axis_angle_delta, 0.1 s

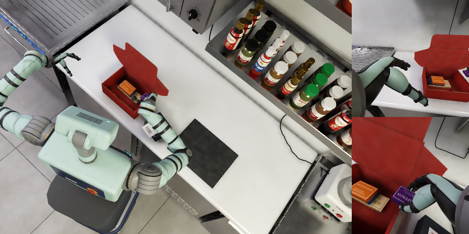R 484 -34 157, 19 41 -89, 94 -34 5, 38, tips 13 13 105, 18 64 105, 3 64 105. L 405 341 291, 12 -70 -71, -99 -17 0, 81, tips 13 10 103, 18 -89 104, 3 -90 105. Base. Camera -206 -268 1575, 42 3 -91, 40 -90 16

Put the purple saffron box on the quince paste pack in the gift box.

right position: 1.2 5.1 -0.7; rotation: 0.22 -0.45 0.87 1.1; gripper: 2.4; thumb: 0.1 1.7 -0.3; index: 0.0 -1.1 -0.2; middle: 0.0 -0.7 -0.1
left position: 0.0 0.0 0.0; rotation: -0.99 -0.06 -0.16 0.1; thumb: 0.0 0.0 0.0; index: 0.0 0.0 0.0; middle: 0.0 0.0 0.0
base: 0.0 0.0 0.0
